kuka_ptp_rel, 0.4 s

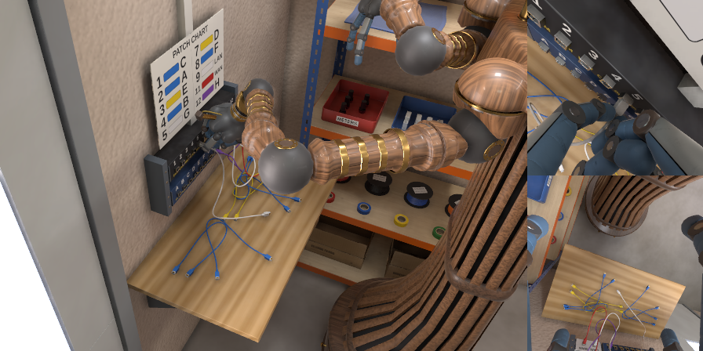R joints -72 104 57 136 -132 -113 -138, 354 -165 592, -19 15 -97, 43 90 5, 195, tips 0 -110 179, 109 0 179, 0 109 179, -109 0 179. L joints 43 92 -102 111 -127 66 76, 785 147 322, 57 -3 -82, 82 -5 57, 0, tips 0 -21 146, 10 -3 178, 0 24 105, -11 -3 178. Torso joints 479. Base. Camera 267 1226 1254, 22 -72 -66, -94 -34 5

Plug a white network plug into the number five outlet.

R: PTP_REL {A1 0.24, A2 -0.05, A3 0.34, A4 -0.30, A5 0.28, A6 -0.06, A7 0.13}
L: PTP_REL {A1 -0.59, A2 -0.07, A3 0.20, A4 -1.88, A5 0.74, A6 -0.61, A7 -1.29}
L: SET_index({index_x -0.2, index_y 1.4, index_z -0.1})
L: SET_ring({ring_x 0.4, ring_y 1.5, ring_z -0.5})
SET_base({forward -0.3, left 0.0, turn_left 0.02})
